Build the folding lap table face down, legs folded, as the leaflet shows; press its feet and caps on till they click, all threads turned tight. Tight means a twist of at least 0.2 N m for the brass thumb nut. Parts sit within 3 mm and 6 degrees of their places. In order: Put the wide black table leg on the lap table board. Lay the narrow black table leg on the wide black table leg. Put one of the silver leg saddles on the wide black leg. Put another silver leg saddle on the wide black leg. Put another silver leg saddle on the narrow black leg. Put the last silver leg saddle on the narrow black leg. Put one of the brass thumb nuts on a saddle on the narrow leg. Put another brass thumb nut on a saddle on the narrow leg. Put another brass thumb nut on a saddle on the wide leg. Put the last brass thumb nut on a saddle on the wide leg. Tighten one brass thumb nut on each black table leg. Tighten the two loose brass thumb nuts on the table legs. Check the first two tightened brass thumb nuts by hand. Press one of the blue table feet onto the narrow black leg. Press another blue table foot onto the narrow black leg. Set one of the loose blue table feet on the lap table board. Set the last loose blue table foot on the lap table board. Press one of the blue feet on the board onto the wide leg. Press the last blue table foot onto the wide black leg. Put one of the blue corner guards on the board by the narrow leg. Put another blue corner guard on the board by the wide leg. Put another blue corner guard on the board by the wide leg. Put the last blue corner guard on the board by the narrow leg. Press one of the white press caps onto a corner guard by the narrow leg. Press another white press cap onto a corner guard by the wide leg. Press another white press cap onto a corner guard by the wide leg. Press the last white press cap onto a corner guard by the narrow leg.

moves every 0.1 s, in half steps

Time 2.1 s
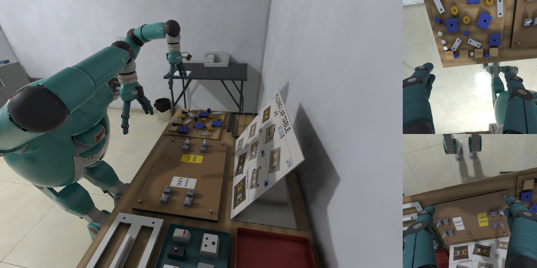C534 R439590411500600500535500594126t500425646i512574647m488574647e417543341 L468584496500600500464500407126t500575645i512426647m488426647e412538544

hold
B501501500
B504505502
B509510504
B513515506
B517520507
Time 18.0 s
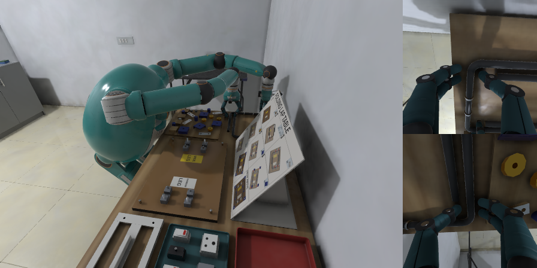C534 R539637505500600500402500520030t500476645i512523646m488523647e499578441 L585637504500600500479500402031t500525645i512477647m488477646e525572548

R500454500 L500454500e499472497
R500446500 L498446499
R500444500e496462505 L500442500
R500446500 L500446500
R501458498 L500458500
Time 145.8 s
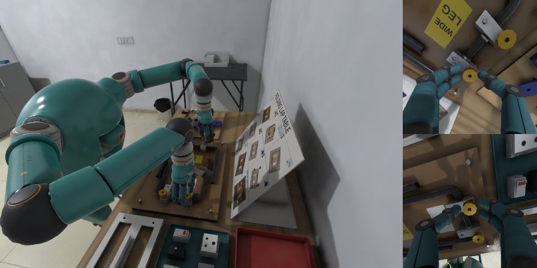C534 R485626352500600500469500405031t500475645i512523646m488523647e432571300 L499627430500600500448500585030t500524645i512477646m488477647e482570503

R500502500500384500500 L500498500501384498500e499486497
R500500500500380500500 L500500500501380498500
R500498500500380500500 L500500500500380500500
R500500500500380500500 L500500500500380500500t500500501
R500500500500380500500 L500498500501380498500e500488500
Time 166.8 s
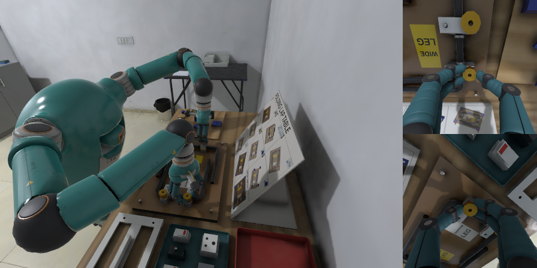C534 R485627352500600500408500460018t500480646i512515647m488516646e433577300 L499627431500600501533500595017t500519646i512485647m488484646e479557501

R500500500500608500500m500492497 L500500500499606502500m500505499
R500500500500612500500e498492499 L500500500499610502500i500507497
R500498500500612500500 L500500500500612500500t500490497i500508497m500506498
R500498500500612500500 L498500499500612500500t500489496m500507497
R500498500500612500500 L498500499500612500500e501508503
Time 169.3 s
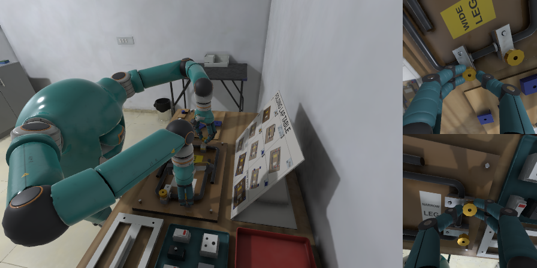C534 R485627352500600500492500400018t500480645i512515646m488515646e432572300 L499627430499600500429499571017t500519645i512485646m488485646e481569503

R500498500500604500500 L500498500500604500500
R500498500500566500500 L500500500500566500500
R500498500500526500500 L500500500500524500500
Re498492499
Le499494502
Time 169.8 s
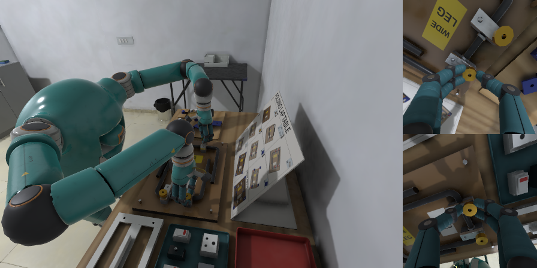C534 R485627352500600500454500411018t500480645i512515646m488515646e432572300 L499627430500600500462500593017t500519645i512485646m488485646e482570503

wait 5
R498496499
hold
hold
Rt500508497i500495498m500495498 Lt500492498i500506498m500505499
Rt500503499i500498499m500498499 Lt500497499i500502499m500502499
Rt500499500i500501500m500501500 Lt500501500i500499500m500499500
Rt500498500i500502500m500502500 Lt500502500i500498500m500498500
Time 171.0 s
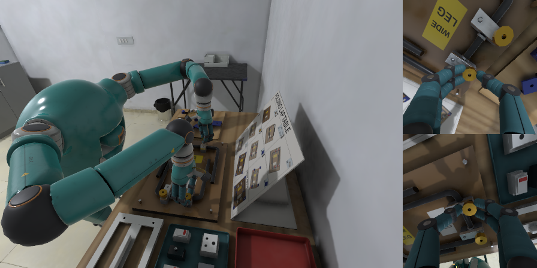C534 R485627352500600500454500411021t500478646i512516647m488516646e432572300 L499627430500600500462500592019t500520646i512484647m488483646e482570503

Rt500497500i500504500m500504500 Lt500503500i500497500m500497500
Rt500496500i500505500m500505500 Lt500504500i500496500m500496500
Ri500504500 Lt500504500i500493500m500494500
Rt500500499i500505500m500504500 Li500495500
Rt500501500m500503500
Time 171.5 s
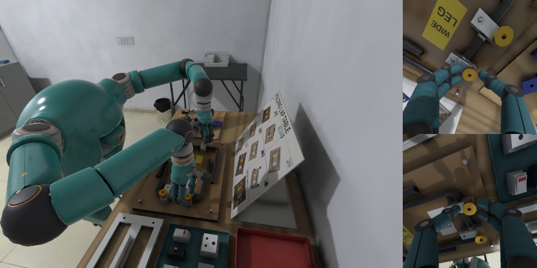C534 R485627352500600500454500411030t500475645i512522647m488522646e432571300 L499627430500600500462500592030t500525646i512477647m488477646e482570503

hold
R500500500500492500500 L500498500500492500500
R500500500500450500500 L500498500500452500500
R500500500500408500500e500500500 L500500500500408500500
R500502500500388500500 L500502500500386500500
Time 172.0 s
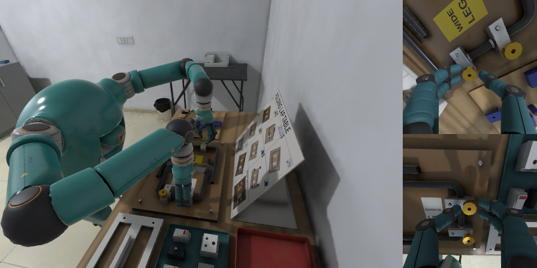C534 R485627352500600500498500400031t500475646i512523647m488523646e432572300 L499627430500600500425500566031t500525646i512477647m488477646e482569503

R500502500500384500500 L501500498501382498500
R500502500500382500500 L500502500501382498500
R502498501500382500500e502500501 L500500500501382498500e496486498
R500500500500382500500 L500500500500382500500
R500500500500382500500 L500498500500382500500
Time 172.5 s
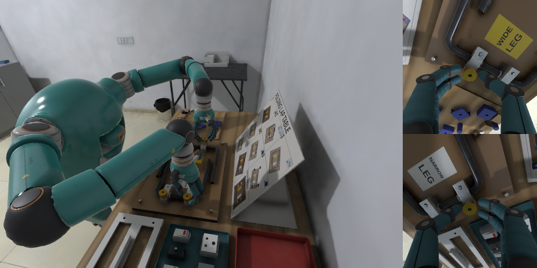C534 R485627352500600500588500452031t500475646i512523647m488523646e432573300 L499627430500600500407500464031t500525646i512477647m488476646e481567503

R500500500500382500500 L500500500500380500500
R500500500500384500500e500500500 L500500500501382498500
R500500500500384500500 L500500500501382498500
R500500500500382500500 L500500500501382498500e497488501
R500502500500382500500 L500500500500382500500
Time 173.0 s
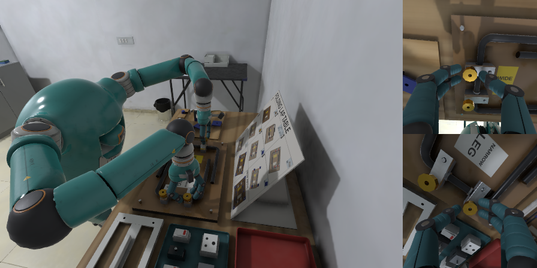C534 R485627352499600500583501555031t500475646i512523647m488523646e432574300 L499627430500600500490500401031t500525646i512477647m488476646e481565503

R500500500500384500500 L500498500500382500500
R500500500500382500500e500500500 L500500500501382498500e498490499
R500500500500382500500 L500500500501382498500
R500500500500384500500 L500500500500382500500e498484495
R500500500500382500500 L500500500500380500500
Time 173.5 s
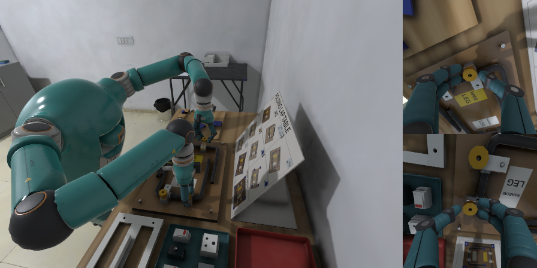C534 R485627352500600500490500599031t500475646i512523647m488523646e432575300 L499627430500600500584501446031t500525646i512477647m488476646e480562502

R500500500500382500500 L500500500501382498500
R500500500500384500500e500498500 L500500500501382498500
R500500500500384500500 L500500500500382500500
R500500500501382498500 L500500500500382500500
R500502500500382500500 L500500500500382500500e497486497
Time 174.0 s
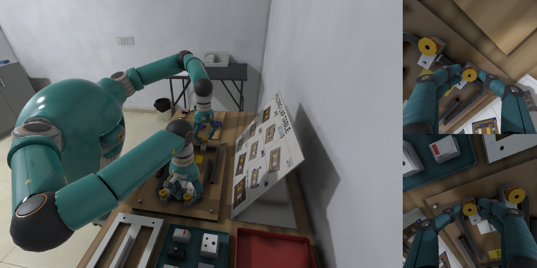C534 R485627352500600500407500537031t500475646i512523647m488523646e432576300 L499627430500600500587500550031t500525646i512477647m488476646e480560502

R500500500500384500500 L501500498500382500500
R500500500500382500500e500500500 L500500500501380498500
R500500500500390500500 L500500500501390498500
R500500500500432500500 L500500500500432500500
R500502500500476500500 L500500500500474500500
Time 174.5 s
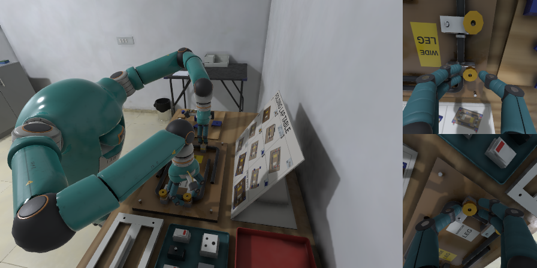C534 R485627352500600500411500455031t500475646i512523647m488523646e433577300 L499627430500600500519500598031t500525646i512477647m488476646e479557501

hold
hold
Rt500505500i500496500m500496500 Lt500495500i500504500m500504500
Rt500506500i500495500 Lt500494500i500505500
Rt500506500m500496500 Lt500494500i500505500m500504500
Rt500501500i500495500m500496500 Lt500494500i500505500m500505500
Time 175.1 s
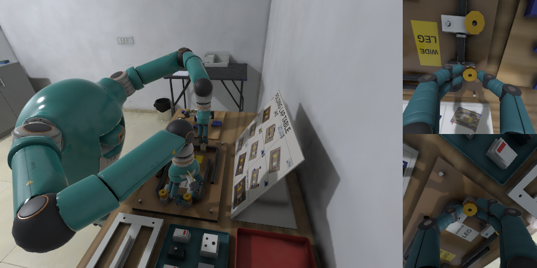C534 R485627352500600500411500455023t500479646i512519647m488520646e433577300 L499627430500600501518499598023t500521646i512481647m488480646e479557501

Ri500495500m500496500 Lt500500499i500505500
Ri500495500m500496500 Li500505500m500504500
Ri500499500m500496500 Li500500499m500505500
Rm500495500
Rt500503499i500498499m500499500 Lm500505500
Rt500511496i500491497m500494498 Lt500495499i500505499m500503499
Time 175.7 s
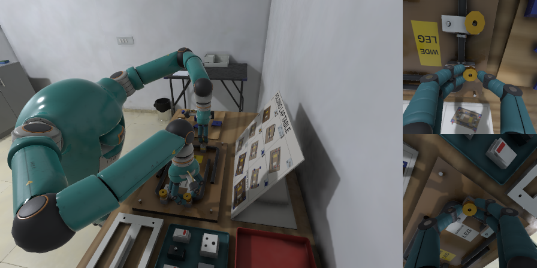C534 R485627352500600500411500455020t500479646i512517647m488515647e432577300 L499627430500600500518500598020t500522645i512483646m488486647e479557501

Rt500518493i500486495m500489495 Lt500488496i500510497m500508496
Rt500518493m500488495 Lt500486495i500511497m500509496
R500498500500506500500t500518493i500487495m500488495 L500500500500508500500t500485494i500511496m500511495
R500498500500542500500i500487495m500488495 L500500500499546502500t500485494i500512496m500511495
R500498500500582500500i500486495 L500500500499586502500t500485494m500512495
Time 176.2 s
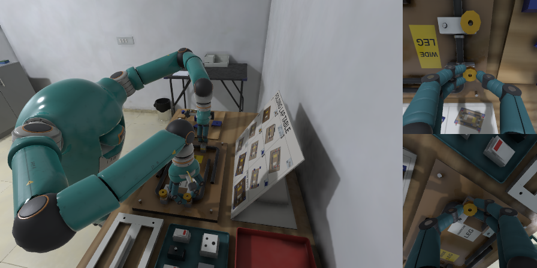C534 R485627352500600500406500467016t500481645i512515646m488514646e433577300 L499627430499600500532500595016t500519645i512485646m488487646e480557502

R500498500500602500500t500518493m500487495e498492499 L500498500500604500500e502508501
R500498500500606500500t500519492i500485494 L500498500500608500500m500511496
R500498500500606500500m500486494 L500500500500610500500t500484493i500513495m500512495
R500498500500606500500t500521490i500484493m500484493 L500500500500608500500t500481492i500514494m500514494e501508503
R500498500500606500500t500522490i500482493m500483493 L500498500500608500500t500483493i500514495m500513495
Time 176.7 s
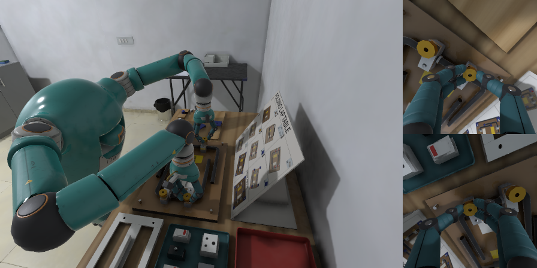C534 R485627352500600500419500558016t500481645i512514646m488514646e432577300 L499627430500600501597500525016t500519645i512486646m488487646e480560502

R500498500500606500500i500482492e498492499 L500498500499610502500t500482492i500515494m500514494
R500498500500604500500t500522490 L500500500499610502500t500480491i500516493m500516493
R500498500500606500500 L500500500500610500500t500482492i500515494m500514494
R500498500500606500500 L500498500500610500500t500480491i500516493m500516493e501508503
R500498500500600500500 L500498500500602500500t500486495i500512496m500512496
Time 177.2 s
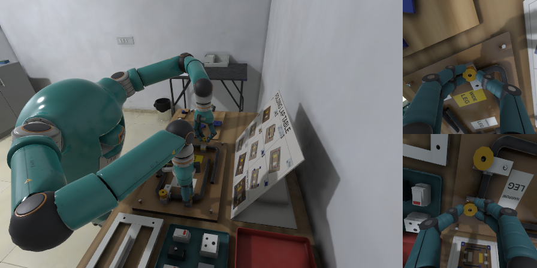C534 R485627352500600500503500600016t500482645i512514646m488514646e432576300 L499627430500600501572501431015t500519645i512486646m488487646e481563502

R500498500500562500500 L500498500500564500500
R500498500500524500500 L500498500500524500500
hold
Lt500484494i500513495m500512495
R500498500499502502500 L500500500500502500500t500481491i500516493m500515493
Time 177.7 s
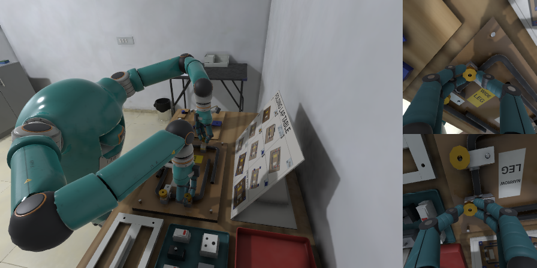C534 R485627352500600500531500595016t500482645i512514646m488514646e432576300 L499627430500600501550501413016t500519645i512485646m488487646e481564502

R500498500499516502500 L500500500500518500500t500479490i500518492m500517492
R500498500500534500500e498490499 L500500500500534500500
R500498500498548499500 L500498500500548500500t500482492i500515493m500515493e500500500
R500498500498554499500 L500498500500556500500t500486494i500512495m500511495
R501498498500558500500 L500500500499558502500
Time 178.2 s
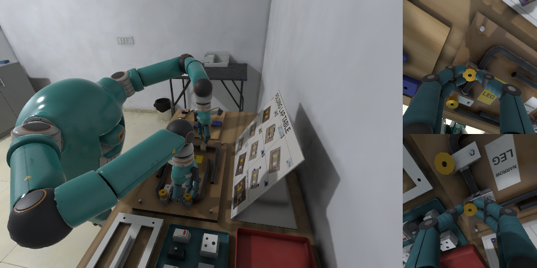C534 R485627352500600499559501580016t500482645i512514646m488514646e432574300 L499627430500600501519501402015t500519645i512486646m488487646e481564502

R501498498500558500500 L500500500499558502500t500485494i500513495m500512495
R501498498500558500500 L500498500500558500500t500482493i500515494m500514494
R501498498500558500500 L500498500500558500500t500480491i500517493m500516493e498496499
R501498498500560500500 L500500500500558500500t500479491
R501498498500560500500 L500498500499558502500
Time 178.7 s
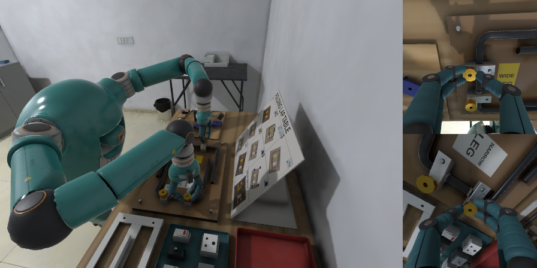C534 R485627352500600500592500539016t500481645i512514646m488514646e432575300 L499627430500600501466501406015t500518645i512486646m488487646e481565503

R501498498500560500500e501490503 L502498501499560502500i500518493
R501498498500558500500m500482492 L501500498500558500500
R501498498500550500500 L501500498500548500500
R500498496500538500500i500486494m500480491 L500500500500536500500
R500498496499520502500 L499500502500522500500
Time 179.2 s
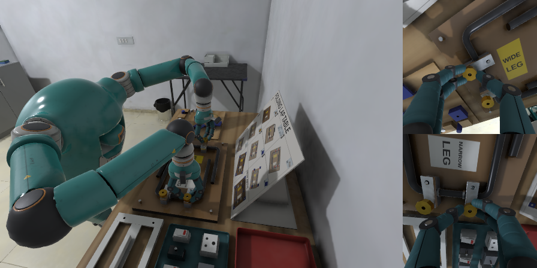C534 R485627353500600501600500493015t500482645i512511646m488516647e432574300 L499627430500600501428500430015t500519645i512485646m488488646e481566503

R500498496499508502500i500488495m500478490
Li500519491m500514494
hold
R498498495498504499500 L500500500500504500500
R498498495498520499500 L500500500500520500500
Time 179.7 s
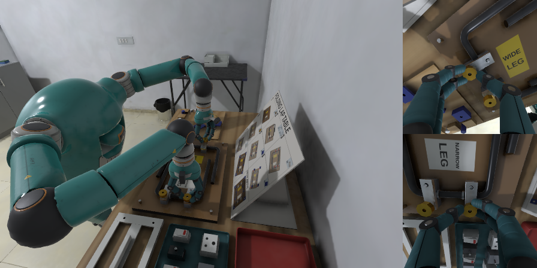C534 R485627352499600500599501489015t500482645i512511646m488517647e432574300 L499627430500600500425500433015t500519645i512485646m488489646e481566503

R500498496500536500500 L500498500500538500500
R500498496500542500500 L500498500500544500500i500520491m500512494
R499498497500538500500 L500498500499538502500t500482492i500520492m500507497
R499498497500524500500 L501498498499522502500t500481492i500522491
Ri500491495m500477489 L499500497500508500500t500480491i500523490
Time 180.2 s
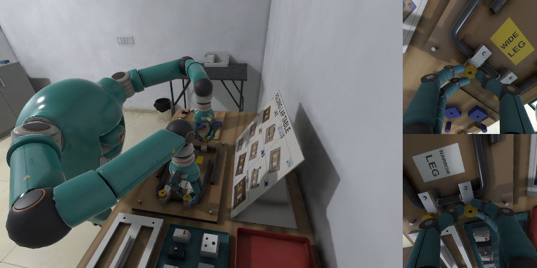C534 R485627352500600500592500461014t500482645i512509645m488517647e432574300 L499627431500600500409500459012t500518645i512483646m488494644e481567503

Lt500479491i500525490m500506498
Li500525489
R501498498500504500500 L499500497500504500500
R501498498500520500500 L501500498500522500500
R499498497500536500500i500492497m500476489 L501500498500538500500
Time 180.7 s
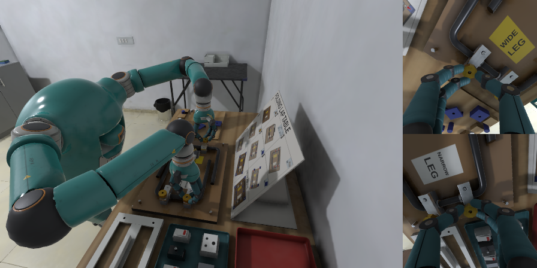C534 R485627352500600500589500455014t500482645i512508645m488517647e432574300 L499627431501600500406501465011t500517645i512483647m488494644e481567503

R499498497500542500500 L498500499499542502500
R499498497500538500500i500496498m500475488e498492499 L498500499499538502500i500527488m500503499
R498498499500522500500 L498500499500524500500i500528487m500501499e500498500
R498500499500508500500t500520491i500499500m500474488 L499500497500510500500t500483492i500527488m500505496
Rt500520491m500472487
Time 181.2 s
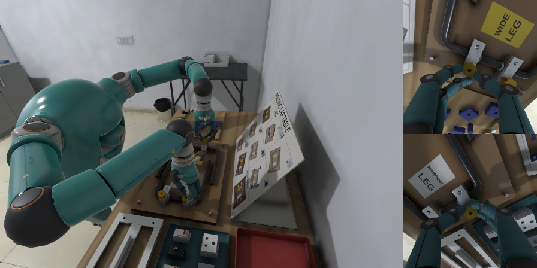C534 R485627352500600500575500434010t500484644i512505643m488518647e432573300 L499627431501600500401501490007t500515644i512482647m488499642e481567503

hold
R498500499499504502500 L498500495499504502500
R498500499499520502500 L498500495499520502500
R500498500500536500500 L497500497500536500500
R500498500500542500500 L497500497500542500500
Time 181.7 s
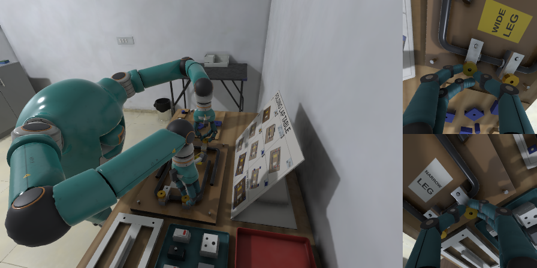C534 R485627352500600499565500424010t500484644i512504643m488519647e432573300 L500627431501600500400501503005t500514644i512481647m488503639e481568503

R498500499502538501500i500501501m500470486 L496500494499538502500t500485493i500528487m500500501
R498500499502524501500t500517492i500493496m500472487 L494500493499524502500
Ri500491495m500471486
hold
Rt500514494i500497498
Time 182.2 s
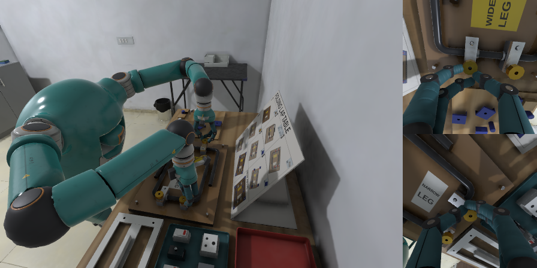C534 R485627351499600500550500413003t500488644i512498640m488518647e432573300 L500627431501600500402501521004t500513644i512482647m488503640e481568503

Rt500511496i500499500m500478491 L495500496t500490496i500522491
Rt500504499i500501500m500492498 L496500498t500497499i500508498
R500498500500500500500t500499500m500501500 L498500499500500500500t500501500i500499500m500499500
Rt500498499i500503500m500502500 Lt500502500i500498500m500498500
Rt500497499i500504500m500503499 Lt500503500i500497500m500496501
Rt500496500i500505501m500503500 Lt500504500i500497500m500495501
R499500497t500491501i500517504m500506499 L500500500t500509500i500494499m500483504
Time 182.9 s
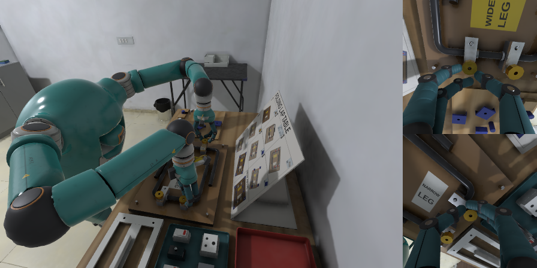C534 R485627351499600500550500413011t500484644i512501640m488521647e432573300 L500627431501600500402501521011t500517644i512478647m488499641e481568503

Ri500518505m500503500 Lt500507501m500481505
Rt500494501i500517505m500501500 Li500499499m500482504
R500494500500498500500t500497501i500511503 L500494500t500502501i500501500m500488503
R500472500500494500500 L500474500500496500500
R497454501500480500500i500504501 L497456501500482500500
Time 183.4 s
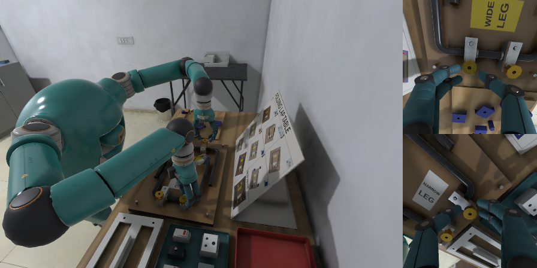C534 R485625351499600500552500414030t500476645i512522646m488524647e432572300 L500625431501600500402500520031t500524645i512475646m488478646e481567503

R492454503500452500500 L493454501500454500500t500501500i500501500e493466501
R490466502500426500500 L488464501500432500500m500499500
R488484503500414500500 L488480501499420497500
R488496503500412500500e495498496 L488496503501416498500
R488502503500412500500e496498498 L488502503500416500500
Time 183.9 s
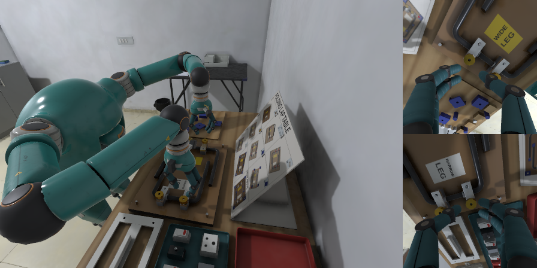C534 R483617352500600500593500463031t500475645i512524647m488524647e431569299 L497617431501600501408501460032t500525645i512476647m488477646e480561504

R488500503502412501500e494500495 L488500501498416499500
R488502503502412501500 L488500501498418499500
R488502501500410500500 L486502502500416500500
R488502501500410500500 L488502503500416500500
R488500503500412500500 L488500501500416500500
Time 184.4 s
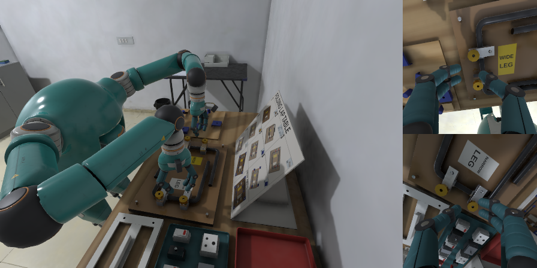C534 R479618353499600500590501543031t500475645i512524647m488524647e430571298 L493618432501600501463501407032t500525645i512476647m488476646e479560505

R488500503500412500500 L488500501498416499500e494484504
R488502503500412500500 L488500503498416499500
R486502502500412500500e494500495 L486500502500416500500
R488500503500412500500e492494494 L487502500500416500500
R488500503500410500500e494500495 L488500501500416500500
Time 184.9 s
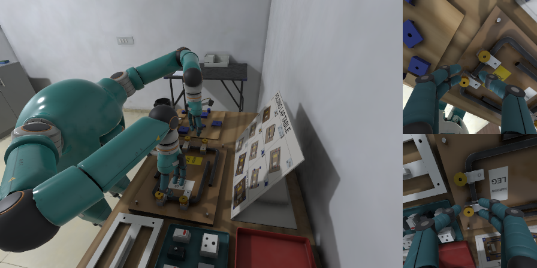C534 R476618354500600500530500595031t500475645i512524647m488524647e428571297 L490618432501600501539500408032t500525645i512476647m488476646e478556506

R488500503500412500500 L488500503500418500500
R488502503500412500500 L488502503500416500500
R488502501500410500500 L488500501498416499500
R488502501500412500500 L488500501498416499500e494486504
R488500503500412500500 L488502503500416500500e495486502
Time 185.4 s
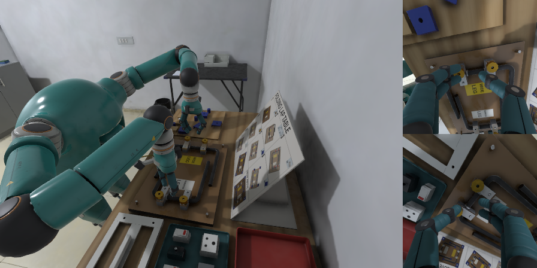C534 R473618354500600500450500587031t500475645i512524647m488524647e427573296 L487618433501600500592499461032t500525645i512476647m488476646e476554507

R488500503500410500500 L488502503500416500500e495488502
R488502503500412500500 L486502502500416500500e495488502
R486502502500412500500 L487500500500416500500e496488500
R488500503500412500500 L488500501500418500500e495488502
R488500503500410500500 L488502503499416502500e495490502
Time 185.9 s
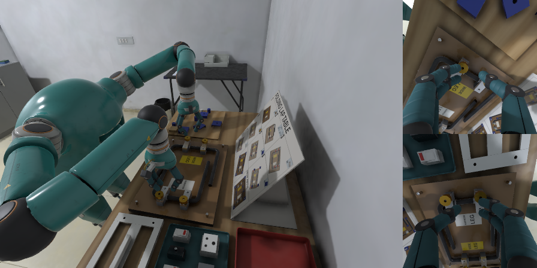C534 R469618355500600500402500522031t500475645i512524647m488524647e426575296 L483618434500600501593499537032t500525645i512476647m488476646e475551507

R488502503500412500500 L488500503497416501500e494490504
R488502501500412500500 L488500501498416499500e494488504
R488500501500418500500 L488500501500422500500
R490500502500434500500 L490500502500440500500
R493500501500456500500 L495500502500460500500
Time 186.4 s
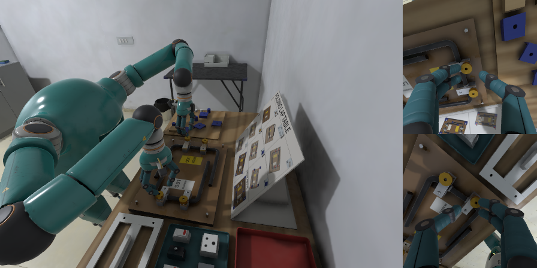C534 R466618356500600500414500449031t500475645i512524647m488524647e425576295 L480618434500600500546500589032t500525645i512476647m488476646e474548508

R497500501500478500500 L497502501500480500500
L500500500
hold
hold
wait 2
R500502500
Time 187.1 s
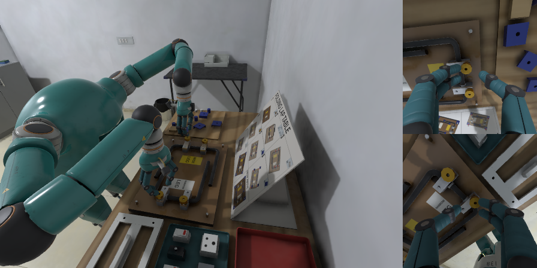C534 R466618356500600500419500441031t500475645i512524647m488524647e425576295 L480618435500600500538500592032t500525645i512476647m488476646e473548508

hold
hold
hold
R495506498500486500500 L498510495500490500500
R490514493500472500500 L498520490500480500500
R488524492500470500500 L499526488500480500500
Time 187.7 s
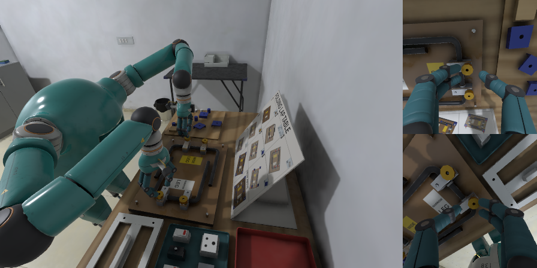C534 R465620355500600500425500433031t500475645i512524647m488524647e424577294 L480621434500600500531500595032t500525645i512476647m488476646e474548507

R490528493500474500500e486506492 L500528491500484500500
R494526495500484500500e488504492 L500526496
R498520499e494506495 L501520498
R500512500e498504499 L500512500
hold
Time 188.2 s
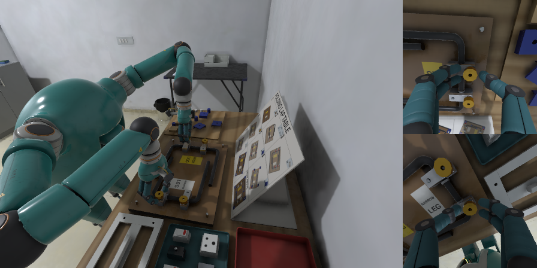C534 R463626354500600500434500425031t500475645i512524647m488524647e422579293 L480626432500600500525500597032t500525645i512476647m488476646e476550505

hold
hold
Rt500505500i500495500m500495500 Lt500496500i500505500m500504500
hold
Ri500495500m500494500 Lt500496500i500505500m500504500
Rt500505500i500495500m500494500 Lt500496500i500505500m500504500
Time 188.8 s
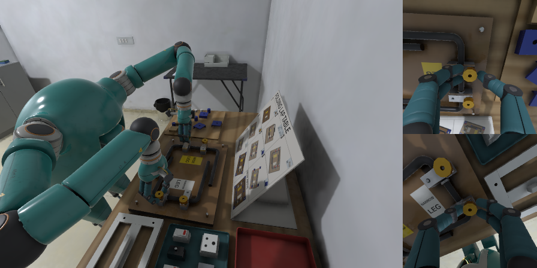C534 R463626354500600500434500425022t500479645i512519647m488519647e422579293 L479626432500600500525500597024t500521645i512481647m488480646e476550505

Rt500499500i500495500m500494500 Lt500496500i500505500m500504500
Rt500499500i500495500m500497500 Lt500498500i500505500m500504500
Ri500495500m500500499 Lt500501500i500505500m500504500
Ri500495500m500500499 Li500500499m500505500
Rt500504499i500498499m500495499 Lt500496499i500502499m500501500
Rt500508498i500496498m500492498 Lt500492498i500504499m500502499
Rt500510497i500495497m500491498 Lt500489497i500506498m500504498
Rt500507498m500493498 Lt500492497i500505498m500504498
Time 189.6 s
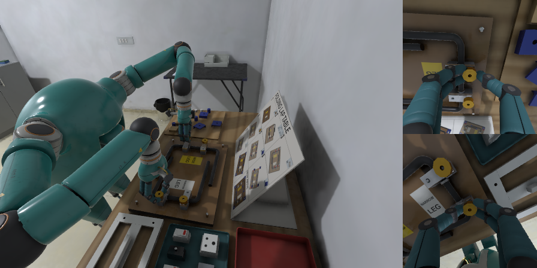C534 R463626354500600500434500425018t500480645i512514647m488516647e422578293 L479626432500600500525500597018t500519645i512485647m488484647e476550505

R500500500500524500500 L500500500500524500500i500506498m500505498
R500500500500568500500 L500500500500568500500e501504498
R500500500500600500500 L500500500502600501500
R502500501500610500500 L500500500502610501500
R502500501500612500500 L500500500500612500500t500492497
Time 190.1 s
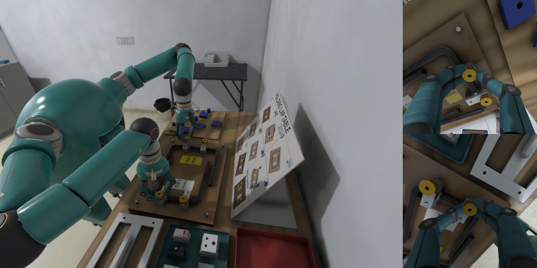C534 R463626354500600500402500479017t500481645i512514646m488516647e422578293 L480627432500600500577500563017t500519645i512485646m488485646e477553505

R502500501500614500500t500508497i500494498m500492497e500490500 L500500500500612500500t500491497i500507498m500506498e502506501
R500500500500614500500t500509497i500493498m500491497 L500500500500612500500t500490497
R500500500500612500500 L498500499500612500500
R502500501500612500500 L500500500500612500500
R502500501500612500500 L500500500502612501500m500506498e503506499
